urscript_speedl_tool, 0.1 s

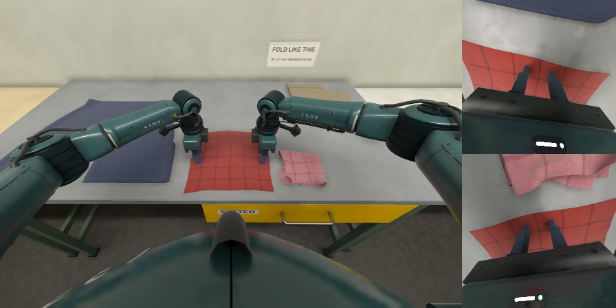R 111 479 424, 0 100 0, 0 0 -100, 38. L -117 479 425, 1 100 0, -1 0 100, 38. Base. Head 0 48. Camera 1333, 0 74 67, 100 0 0

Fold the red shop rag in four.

speedl(in_tool([0.000, 0.003, 0.016, 0.00, 0.00, 0.00]), a=5) # right
rq_move(167) # right
speedl(in_tool([-0.001, 0.002, 0.015, 0.00, 0.00, 0.00]), a=5) # left
rq_move(168) # left
set_base([0.000, 0.000, 0.00])
set_head([0.00, 0.00])
